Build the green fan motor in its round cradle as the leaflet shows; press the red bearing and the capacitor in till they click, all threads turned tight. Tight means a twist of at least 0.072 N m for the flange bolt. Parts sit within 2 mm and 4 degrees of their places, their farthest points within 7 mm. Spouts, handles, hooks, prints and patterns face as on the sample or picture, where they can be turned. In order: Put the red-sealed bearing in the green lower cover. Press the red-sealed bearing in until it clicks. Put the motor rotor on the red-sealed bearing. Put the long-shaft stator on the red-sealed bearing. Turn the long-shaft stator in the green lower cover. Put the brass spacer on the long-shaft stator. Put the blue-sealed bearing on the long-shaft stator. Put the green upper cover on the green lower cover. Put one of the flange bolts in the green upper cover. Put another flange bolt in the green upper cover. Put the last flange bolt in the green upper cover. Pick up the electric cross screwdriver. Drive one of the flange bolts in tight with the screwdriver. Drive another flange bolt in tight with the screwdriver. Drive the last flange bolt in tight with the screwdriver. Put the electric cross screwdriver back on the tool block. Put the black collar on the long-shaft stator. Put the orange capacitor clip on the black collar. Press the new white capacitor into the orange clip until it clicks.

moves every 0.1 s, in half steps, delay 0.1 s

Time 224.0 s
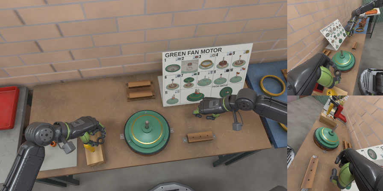C563 R564719339500600500403500522007t518531606i518563608m507543574r491540566l479539560e653663298 L461691306534592478444501417013t515473624i516437625m507455563r490458556l478458550e412656225

L593514555e517556584
L587516562e526552593
L581518569502498501500e534548595
L574522575502496501500
L562524571
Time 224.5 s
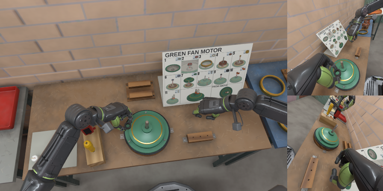C563 R564719339500600500403500522007t518531606i518563608m507543574r491540566l479539560e653662298 L484696323535591479445501416013t515473624i516437625m507455563r490458556l478458550e418671248

L549526562
L530526543500498500500
L515526524t502489497i501511497r499499500
L504522509
L500516500
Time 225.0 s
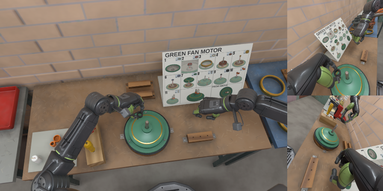C563 R565719339499600500403500522007t518531606i518563608m507543574r491540566l479539560e653662298 L494703336535591479446501416013t516473624i515436625m507455563r490457556l478458550e427678263

hold
L499500497
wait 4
L499498497
hold
hold
hold
L512500490501500498500
